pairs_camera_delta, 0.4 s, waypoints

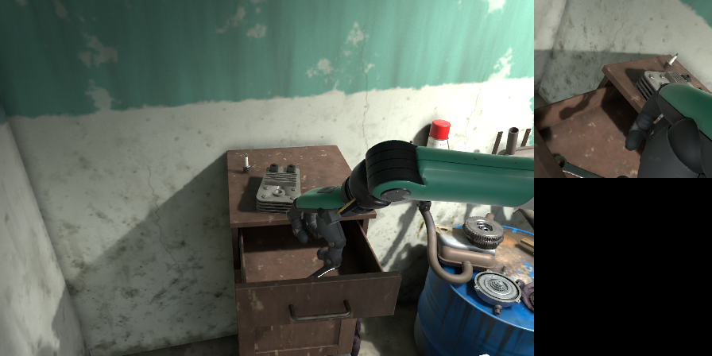R 89 138 768, -2 85 52, -54 -45 71, 20, tips 24 30 133, 25 86 135, 9 54 93. Camera 1297, 0 -86 -50

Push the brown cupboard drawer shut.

position x=+10 y=+17 z=-76 rotation rx=+7.9 ry=-0.2 rz=+4.9 grip=+1 thumb thumb_x=+1 thumb_y=+0 thumb_z=+0 index index_x=+0 index_y=+0 index_z=+0 middle middle_x=+0 middle_y=+0 middle_z=-2
